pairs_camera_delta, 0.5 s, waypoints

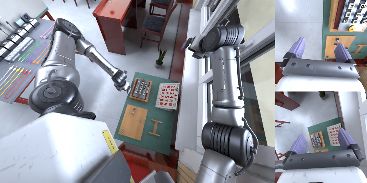R 286 -211 471, 5 -22 97, 91 40 5, 94. L -116 -22 740, 0 38 93, 90 40 -16, 90. Base. Head 57 68. Camera 875, 0 -37 -93

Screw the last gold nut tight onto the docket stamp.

done
